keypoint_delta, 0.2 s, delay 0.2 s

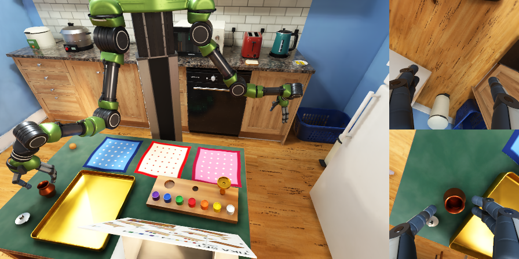R -625 648 462, 0 100 0, 90 0 44, 66, tips 0 -42 145, 12 41 147, -12 41 147. L 580 762 1095, 0 100 0, -32 0 95, 126, tips 0 75 145, 12 -74 147, -12 -74 147. Base. Camera 1534, 0 63 78, 100 0 0

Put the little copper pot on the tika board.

R500522500496500498504500502t500501500i500500500m500500500 L500500500 B500500500
